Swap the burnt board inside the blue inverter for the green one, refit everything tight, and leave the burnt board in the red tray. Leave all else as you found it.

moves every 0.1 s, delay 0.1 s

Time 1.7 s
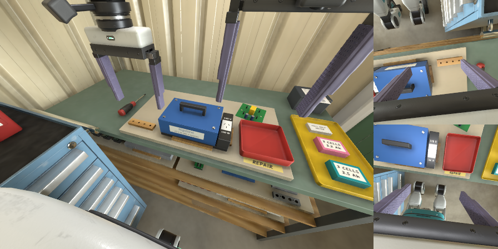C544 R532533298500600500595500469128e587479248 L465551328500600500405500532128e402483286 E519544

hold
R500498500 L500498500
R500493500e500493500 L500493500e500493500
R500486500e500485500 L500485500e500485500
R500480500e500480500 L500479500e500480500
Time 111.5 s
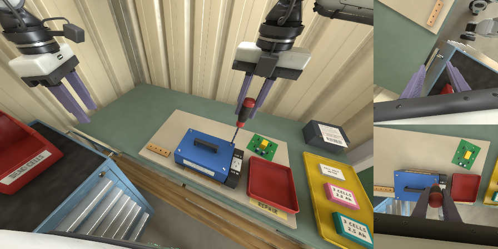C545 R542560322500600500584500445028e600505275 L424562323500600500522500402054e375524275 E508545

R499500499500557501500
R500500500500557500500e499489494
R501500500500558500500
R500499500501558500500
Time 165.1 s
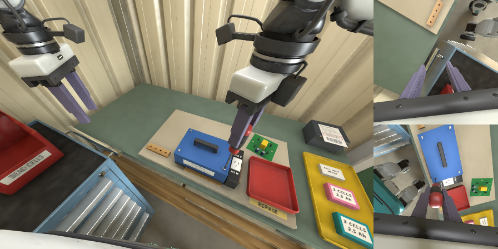C545 R531560297501600500580499559028e601511277 L424562323500600500522500402054e375524275 E508545

R501499500500555500500
R501500500500557501500
R500500500500557501500e501486491
R500499500500557500500
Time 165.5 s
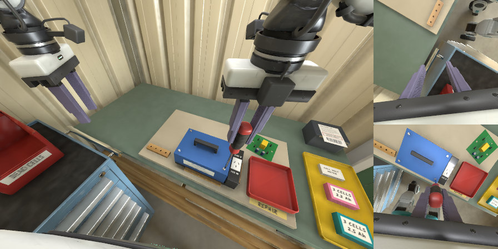C545 R531560297500600500598500480028e601506275 L424562323500600501521500402054e375524275 E508545

R500499500500558500500
R500499499500557500500
R500500499501557500500e499484490
R500500499501557500500
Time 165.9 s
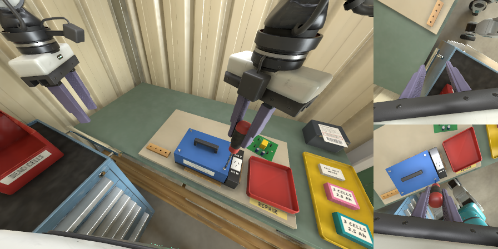C545 R531559297500600500537499407028e600497270 L424562323500600500522500402054e375524275 E508545

R500499500500557500500
R500500500500557501500e497485490
R499500500501557501500
R499499499500557500500e494482488
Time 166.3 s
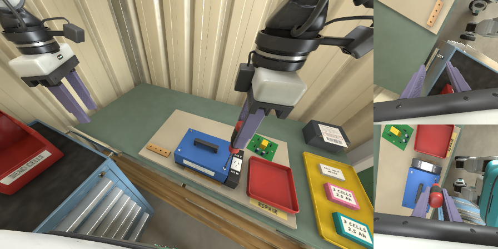C545 R531559297499600500452500412028e599491266 L424562323500600500521500402054e375524275 E508545

R499500499500557500500
R499500500500557500500
R500500500500557500500e491483488
R500499500500557500500
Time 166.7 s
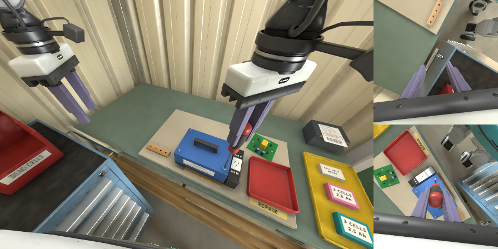C545 R531559297499600500402499481028e596483260 L424562323500600500522500402054e375524275 E508545

R499499500500557500500
R499500500500557500500e486481486
R500500500500557499500
R500500500500553499500e491490492
